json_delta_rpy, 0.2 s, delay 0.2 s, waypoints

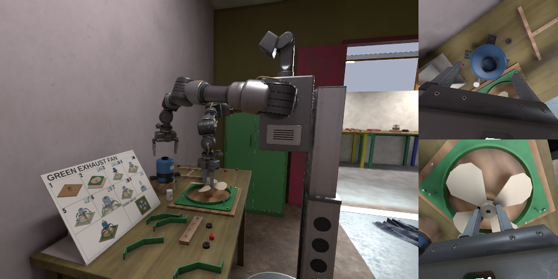R 400 3 91, 0 0 -100, -95 30 0, 35. L 664 -8 225, 15 -13 -98, -65 -76 0, 110. Base. Camera 50 949 459, 34 -93 -14, -94 -34 0

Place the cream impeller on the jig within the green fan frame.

{"right": {"rotation": {"roll": 0.5, "pitch": 0.0, "yaw": 0.7}, "grip": 0.42}, "left": {"position": {"x": 0.0, "y": 0.0, "z": -20.0}, "rotation": {"roll": 0.0, "pitch": -0.2, "yaw": -0.2}}, "base": {"forward": -0.3, "left": 0.0, "turn_left": 0.0}}
